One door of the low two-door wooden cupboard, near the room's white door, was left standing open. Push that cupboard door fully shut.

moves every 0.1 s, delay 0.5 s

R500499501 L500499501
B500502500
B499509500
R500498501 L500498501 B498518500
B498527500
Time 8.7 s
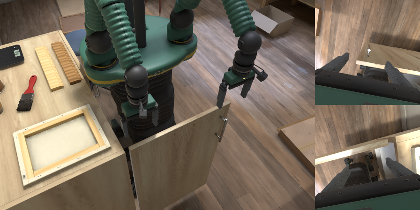C547 R482692394500600500412500453110e455569443 L572680420500600500412500453110e544573481

B497536499
B497544499
B496550500
B495555500
B495560499
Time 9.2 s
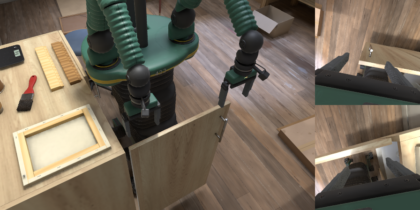C547 R485692396500600501412501453110e458569445 L575680422500600501412501453110e547573483

B495564499
B494566499
B494568500
B495569500
B495568499
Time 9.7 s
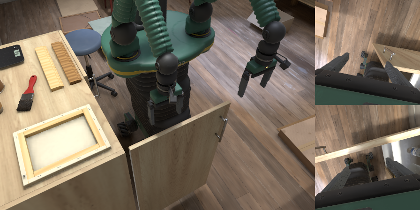C547 R509692411500600500412500453110e479569458 L599680437500600500412500453110e568573497

B494565499
B494562500
B495558500
B496553499
B497546499
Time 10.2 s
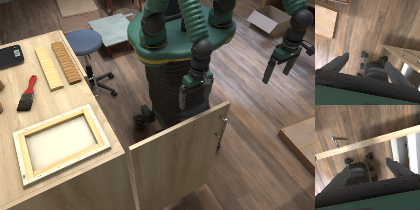C547 R540692431500600500411500454110e510569478 L630680456500600500411500454110e599573516

B497538500
B497530500
B498522500
B499514500
hold
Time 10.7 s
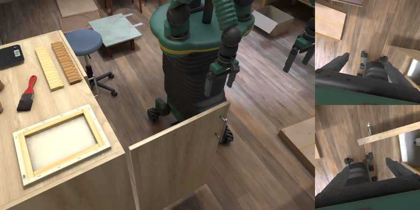C547 R567692448499600500411499454110e538569496 L658680474500600500411500454110e627573534

hold
hold
hold
hold
hold
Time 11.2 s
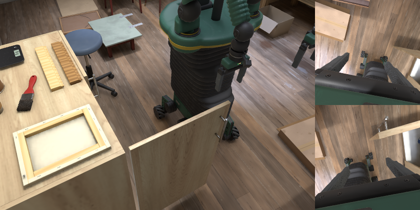C547 R578692455500600500411500454110e550569504 L668680480500600500411500454110e640573542

hold
hold
hold
R492494491500500500460
R483490481500500500460
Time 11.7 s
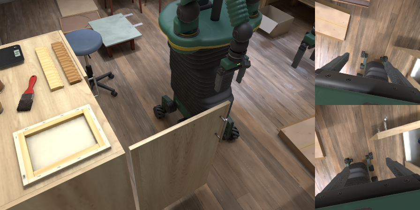C547 R578692455500600500411500454110e550569504 L668680480500600500411500454110e640573542

R474489470500500500460
R467491464500500500460
R464492459500500500460
R464494457499500500460
R468496456499500500460
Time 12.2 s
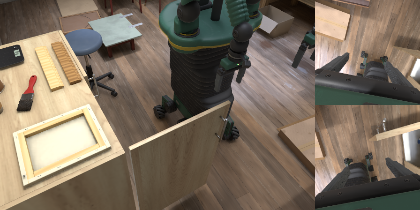C547 R576691452500600500411500454102e550569504 L668680480500600500411500454110e640573542

R472497455499500500463
R479498455
R486499456
R499502460
R510507465
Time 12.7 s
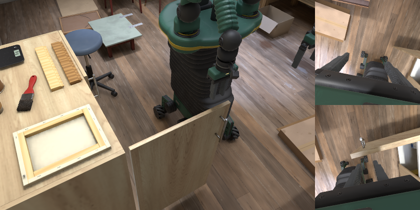C547 R559687432500600500411500454030e546572495 L668680480500600500411500454110e640573542

R514516474
R511524484
R504527496
R498526507
R492520517
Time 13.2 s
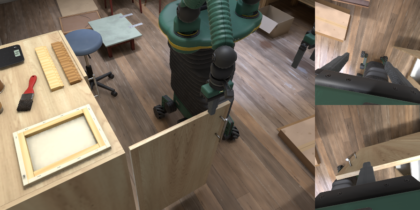C547 R552688409500600501411500454000e544582480 L668680480500600500411500454110e640572542

R489514522
R488507523
R488502524
R486499527501501500500
R482499531
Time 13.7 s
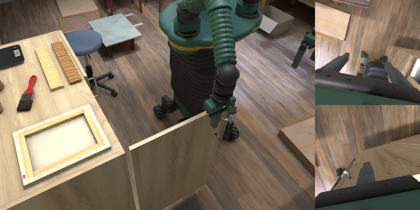C547 R555701405500600500411500454000e547592471 L668680480500600500411500454110e640572542

R478498535501503501500
R473498539501504502500
R467498542502506502500
R463498542502508502500
R459499540502509503500
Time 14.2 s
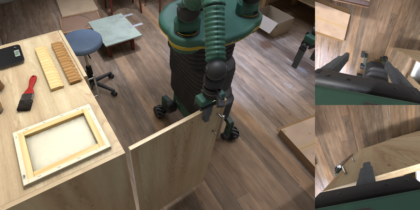C547 R548704417500600500411500454000e544586476 L668680480500600500411500454110e640572542

R456499538501510504500
R453498534501511505500
R451498531500512506500
R449498527500513506500
R447499524499513506500
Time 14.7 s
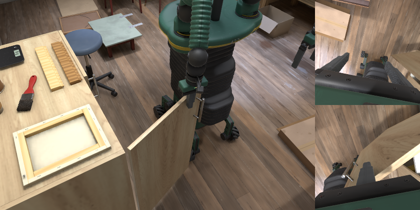C547 R531704437498600502407499464000e538577485 L668680480500600500411500454110e640573542

R446499520498512506500
R445499517497512506500
R444498513496512506500
R444498509495512506500
R446498505495511506500
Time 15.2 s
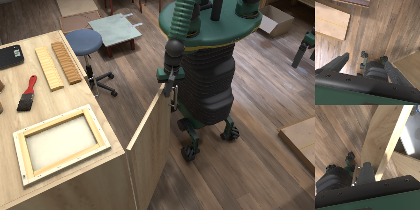C547 R506704453490599504402490484000e532573492 L668680480500600500411500454110e640573542

R448498501494510505500
R451499498494508504500
R455498497494507503500
R459498494494506502500
R463498493494505501500
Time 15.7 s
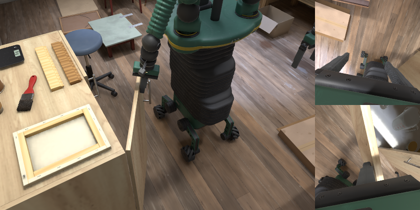C547 R477705459481598500402481507000e524574492 L668680480500600500411500454110e640573542

R467498492495503501500
R470498492496502501500
R473498492496502500500
R476498492
R480498493497501500500
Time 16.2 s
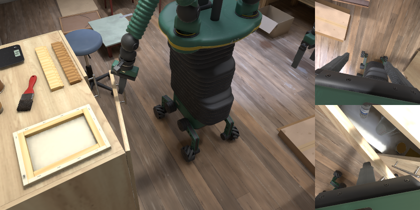C547 R453705457476597494405478522000e512578490 L668680480500600500411500454110e640573542

R483498493
R486498494498500500500
R489498495
R494498498499500500500
R498498500499500500500
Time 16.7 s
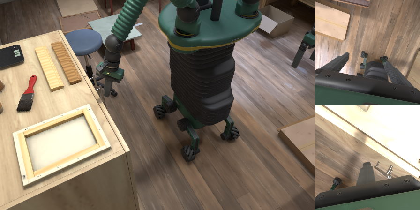C547 R438705452476596489406479527000e501583491 L668680480500600500411500454110e640573542

hold
hold
R510495507500500499500
R524491514502500497540
R538485522504500492540
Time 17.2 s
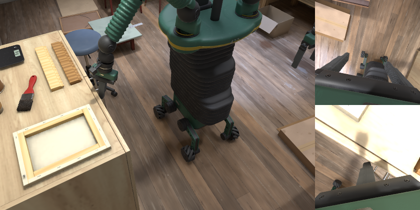C547 R433705450477596487406481528000e497586490 L668680480500600500411500454110e640573542

R545479526507500488540
R546472527508500486540
R543469525508500487540
R534471520505500491540
R524476515503500494540
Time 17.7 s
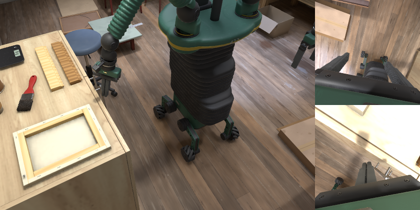C547 R439703453480597489405484527009e499583492 L667680480500600500411500454110e640573542

R513486509502500497536
R505494504
hold
hold
hold
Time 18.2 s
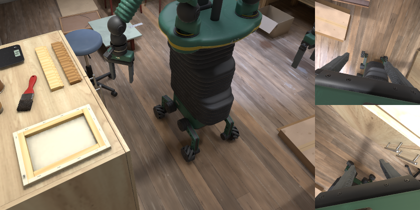C547 R459690464498600499404499526081e509573501 L668680480500600500411500454110e640573542

hold
hold
R501497502
R501496503
hold
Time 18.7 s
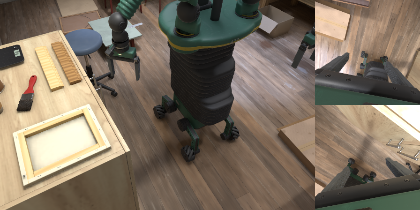C547 R461687466500600500403500526110e511571503 L668680480500600500411500454110e640573542

hold
R500499501
hold
hold
hold
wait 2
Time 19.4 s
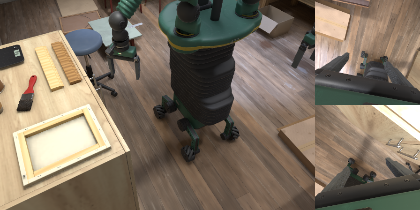C547 R461687466500600500403500526110e511571504 L668680480500600500411500454110e640573542

hold
hold
hold
hold
hold
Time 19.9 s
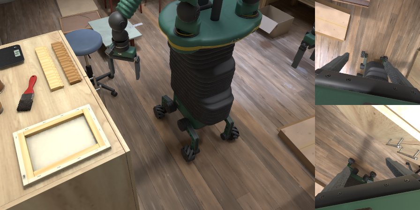C547 R461687466500600500403500526110e511571504 L668680480500600500411500454110e640573542

hold
hold
hold
hold
hold
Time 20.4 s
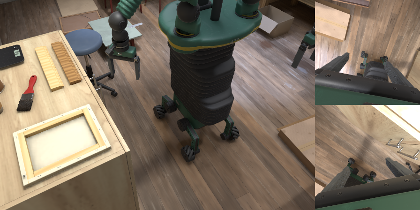C547 R461687466500600500403500526110e511571504 L668680480500600500411500454110e640573542

done
